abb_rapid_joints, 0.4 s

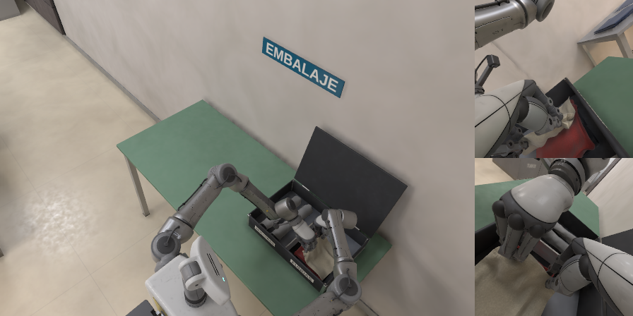R joints 78 30 -70 63 101 -66 -47, 754 -57 109, 3 -17 -98, 1 99 -17, 0, tips 16 38 135, 25 54 136, 5 55 136, -11 51 132. L joints 91 37 -118 85 22 21 59, 649 -56 109, 7 -28 -96, 1 96 -28, 0, tips 17 -44 134, 26 -53 135, 5 -51 135, -11 -51 132. Torso joints 722. Base. Camera -144 -363 1603, 47 47 -75, 72 -69 2
T_ROB_R: MoveAbsJ [77.6,29.6,-69.6,62.8,100.6,-66.1,-47.2], vmax, fine, tool0;
T_ROB_R: g_MoveTo 0.0;
T_ROB_R: Set_thumb [16.5,38.4,135.0];
T_ROB_R: Set_index [25.5,53.7,135.6];
T_ROB_R: Set_middle [5.4,55.4,136.4];
T_ROB_R: Set_ring [-11.3,51.4,131.8];
T_ROB_L: MoveAbsJ [91.0,36.8,-118.4,85.5,21.6,21.5,58.9], vmax, fine, tool0;
T_ROB_L: g_MoveTo 0.0;
T_ROB_L: Set_thumb [17.4,-44.1,134.4];
T_ROB_L: Set_index [26.3,-52.6,135.2];
T_ROB_L: Set_middle [4.8,-51.4,135.5];
T_ROB_L: Set_ring [-11.1,-51.4,131.7];
Set_torso [721.5];
Set_base [0.0,0.0,0.0];

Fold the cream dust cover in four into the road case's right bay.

T_ROB_R: MoveAbsJ [77.1,28.5,-69.5,61.7,100.4,-65.6,-47.7], vmax, fine, tool0;
T_ROB_R: Set_thumb [20.3,70.6,121.9];
T_ROB_R: Set_index [20.3,36.0,127.4];
T_ROB_R: Set_middle [5.4,44.6,131.0];
T_ROB_R: Set_ring [-11.3,51.2,131.7];
T_ROB_L: MoveAbsJ [91.9,36.2,-120.6,85.6,23.3,21.3,57.5], vmax, fine, tool0;
T_ROB_L: Set_thumb [20.4,-73.1,120.4];
T_ROB_L: Set_index [20.8,-37.1,128.6];
T_ROB_L: Set_middle [5.7,-42.9,130.9];
T_ROB_L: Set_ring [-11.0,-52.0,131.6];
Set_base [0.0,-0.2,0.0];
